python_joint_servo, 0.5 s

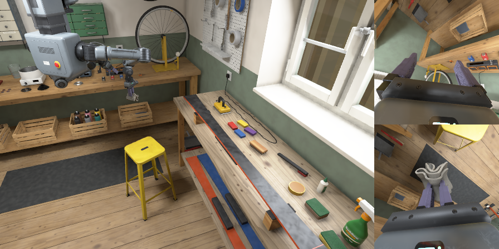R joints 79 58 -108 119 -68 -18 63, 352 -283 1012, 0 -1 -100, -100 8 0, 18. L joints 16 7 -43 115 13 -85 20, 504 -12 1134, 61 -22 -77, 25 96 -7, 94. Torso joints 692. Base. Camera -1151 -1345 1877, 78 28 -56, 34 -94 0
right.servo_j([1.377, 1.015, -1.893, 2.075, -1.190, -0.319, 1.098])
right.gripper.move(0.018)
left.servo_j([0.273, 0.125, -0.756, 2.001, 0.229, -1.477, 0.348])
left.gripper.move(0.094)
torso.move(0.692)
base.move(0.000, 0.000, 0.000)

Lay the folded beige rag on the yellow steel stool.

right.servo_j([1.376, 1.013, -1.893, 2.075, -1.190, -0.319, 1.104])
right.gripper.move(0.015)
left.servo_j([0.269, 0.125, -0.753, 2.003, 0.228, -1.476, 0.346])
base.move(-0.058, -0.097, -0.101)
